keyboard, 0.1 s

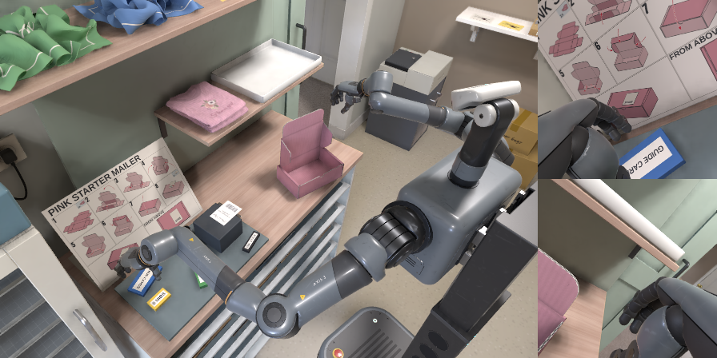R 271 837 1233, -15 97 19, -56 -24 79, 31, tips 17 23 124, 26 70 125, 6 70 125, -15 70 121. L -369 1010 622, 0 100 -1, 93 0 -36, 78, tips 17 1 124, 28 -94 125, 6 -94 125, -17 -94 121. Base. Camera 1933, 0 71 71, 100 0 0

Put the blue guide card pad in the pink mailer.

L> a2 f11 w1 x4 thumb 0 -3 0 index 0 4 0 middle 0 4 0 ring 0 5 0
